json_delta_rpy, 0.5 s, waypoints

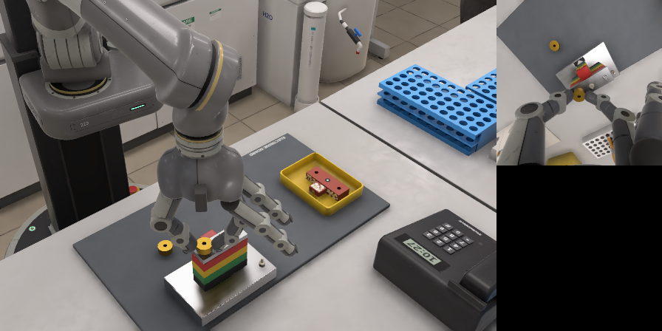R 707 -30 130, 0 0 -100, 48 88 0, 19, tips 0 -22 175, 30 119 162, 0 20 177, -30 120 161. Base. Camera 1232 -297 769, -64 41 -65, 53 85 2

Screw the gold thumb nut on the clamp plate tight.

{"arm": {"position": {"x": 0.3, "y": -0.3, "z": 0.2}, "rotation": {"roll": 0.1, "pitch": -0.4, "yaw": -55.8}, "grip": 0.02, "thumb": {"thumb_x": 0.0, "thumb_y": 13.0, "thumb_z": -4.0}, "index": {"index_x": 0.0, "index_y": -10.1, "index_z": 8.2}, "middle": {"middle_x": 0.0, "middle_y": -18.3, "middle_z": -7.7}, "ring": {"ring_x": 0.0, "ring_y": -14.7, "ring_z": 10.1}}, "base": {"forward": 0.1, "left": 0.0, "turn_left": 0.0}}
